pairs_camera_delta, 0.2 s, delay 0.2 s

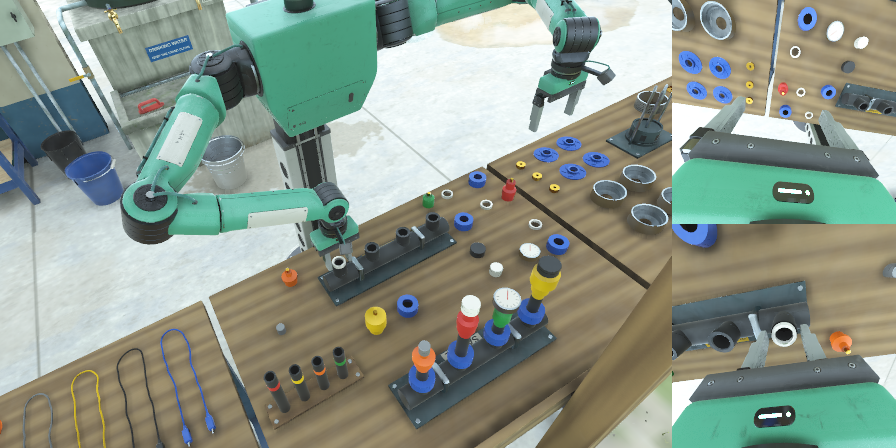R 7 94 1127, 10 69 72, -87 41 -27, 47. L 542 -266 1093, 10 68 72, -87 41 -26, 110. Base. Camera 983, -11 -68 -72

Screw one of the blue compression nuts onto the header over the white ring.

R: position x=+0 y=-4 z=-7 rotation rx=+0.0 ry=-0.4 rz=-0.3 grip=+4 | L: position x=+0 y=+0 z=+0 | base forward=+0 left=+0 turn_left=+0.0
